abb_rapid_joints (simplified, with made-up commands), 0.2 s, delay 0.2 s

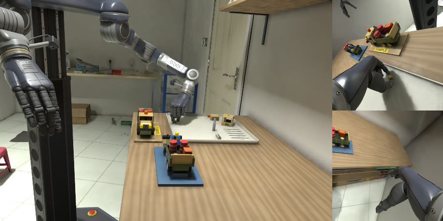R joints 80 40 -65 128 40 -98 16, 400 -287 203, 0 0 -100, 100 0 0, 96, tips 15 -12 123, 21 106 124, 4 106 125, -13 107 122, -28 104 102. L joints 99 71 -110 78 111 -78 -113, 285 428 22, 0 0 -100, -6 100 0, 10, tips 14 -29 124, 15 -64 125, 6 -43 74, -10 -41 65, -22 -39 59. Torso joints 631. Base. Camera 928 -538 387, -57 78 -27, 80 60 6
T_ROB_R: MoveAbsJ [79.6,40.3,-65.5,128.2,40.4,-98.0,16.4], v10, fine, tool0;
T_ROB_R: g_MoveTo 96.0;
T_ROB_R: Set_thumb [14.9,-12.0,123.1];
T_ROB_R: Set_index [21.1,105.6,124.2];
T_ROB_R: Set_middle [3.9,106.3,125.3];
T_ROB_R: Set_ring [-12.6,106.7,121.6];
T_ROB_R: Set_little [-28.2,104.4,102.2];
T_ROB_L: MoveAbsJ [98.9,71.2,-110.2,77.8,111.4,-78.2,-112.9], v10, fine, tool0;
T_ROB_L: g_MoveTo 9.5;
T_ROB_L: Set_thumb [14.4,-29.1,124.4];
T_ROB_L: Set_index [15.1,-64.0,125.3];
T_ROB_L: Set_middle [6.3,-43.3,73.7];
T_ROB_L: Set_ring [-9.9,-40.8,65.5];
T_ROB_L: Set_little [-21.7,-39.5,59.3];
Set_torso [630.9];
Set_base [0.0,0.0,0.0];

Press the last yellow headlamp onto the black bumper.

T_ROB_L: g_MoveTo 0.8;
T_ROB_L: Set_thumb [14.8,-36.1,124.4];
T_ROB_L: Set_index [16.0,-57.3,125.4];
T_ROB_L: Set_middle [6.2,-43.5,73.2];
T_ROB_L: Set_ring [-9.9,-40.7,65.2];
T_ROB_L: Set_little [-21.5,-39.3,58.9];
